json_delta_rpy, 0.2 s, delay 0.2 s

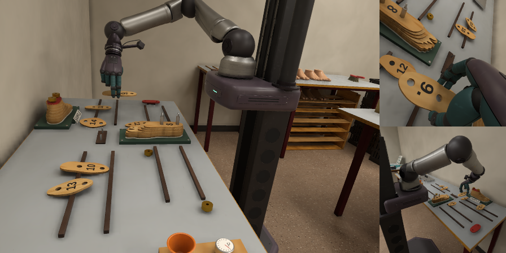R 481 -117 118, 0 -8 -100, 5 100 -8, 44, tips 15 16 124, 23 75 125, 6 75 125, -10 40 58, -21 40 53. Base. Camera 458 899 378, -25 -90 -35, -97 23 10

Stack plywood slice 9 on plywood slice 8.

{"arm": {"position": {"x": -37.1, "y": 40.7, "z": 0.2}, "rotation": {"roll": -2.6, "pitch": 0.2, "yaw": 0.0}, "grip": 0.31}}
